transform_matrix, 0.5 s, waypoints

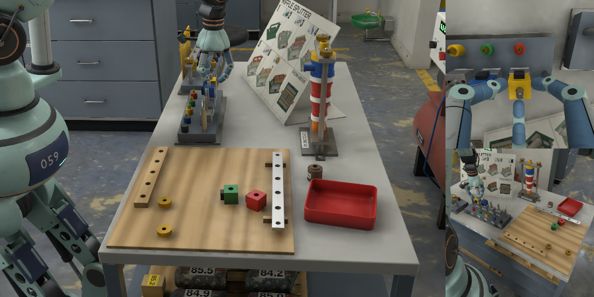R 301 452 100, -5 -1 -100, 23 97 -2, 36, tips 0 -28 146, 24 13 146, -20 10 145. Base. Camera 861 -841 634, -34 81 -48, 93 37 -3
matrix: -0.971 0.233 -0.050 0.301 0.234 0.972 -0.014 0.452 0.046 -0.025 -0.999 0.100; gripper: 0.036; thumb: 0.000 -0.028 0.146; index: 0.024 0.013 0.146; middle: -0.020 0.010 0.145
base: 0.000 0.000 0.000

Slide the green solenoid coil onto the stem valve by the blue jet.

matrix: -0.938 0.345 -0.042 0.327 0.346 0.938 -0.015 0.399 0.035 -0.029 -0.999 0.155; gripper: 0.047; thumb: 0.000 -0.031 0.147; index: 0.027 0.016 0.146; middle: -0.027 0.015 0.146
